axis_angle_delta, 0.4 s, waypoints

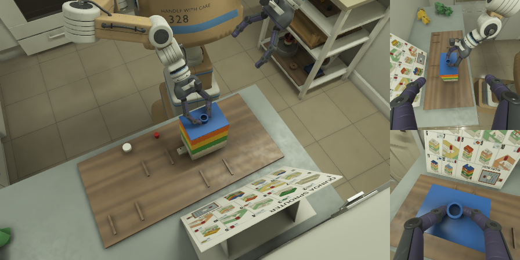R 488 -84 191, 62 28 -74, 41 -91 0, 23, tips 0 -21 146, 0 19 146. L 427 61 403, 11 -65 -75, -99 -16 0, 112, tips 0 65 146, 0 -64 147. Base. Camera 960 -238 988, -47 13 -87, 27 96 -1

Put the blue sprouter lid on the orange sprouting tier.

right position: -0.1 0.0 -0.3; gripper: 2.5; thumb: 0.0 -0.2 0.0; index: 0.0 0.2 0.0
left gripper: 11.2; index: 0.0 0.0 0.0
base: 0.0 0.0 0.0
